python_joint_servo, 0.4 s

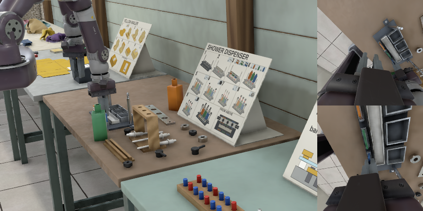R joints -35 47 34 82 -1 16 -59, 379 36 51, 0 0 -100, 99 11 0, 4. L joints 6 12 39 118 0 11 40, 323 215 172, 0 0 -100, 72 -69 0, 20. Torso joints 804. Base. Camera 63 -1848 615, 26 92 -28, 95 -29 -7
right.servo_j([-0.618, 0.826, 0.594, 1.434, -0.023, 0.286, -1.037])
right.gripper.move(0.004)
left.servo_j([0.099, 0.211, 0.680, 2.064, 0.007, 0.187, 0.704])
left.gripper.move(0.020)
torso.move(0.804)
base.move(0.000, 0.000, 0.000)

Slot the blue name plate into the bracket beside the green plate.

right.servo_j([-0.616, 0.847, 0.594, 1.419, -0.023, 0.280, -1.038])
right.gripper.move(0.000)
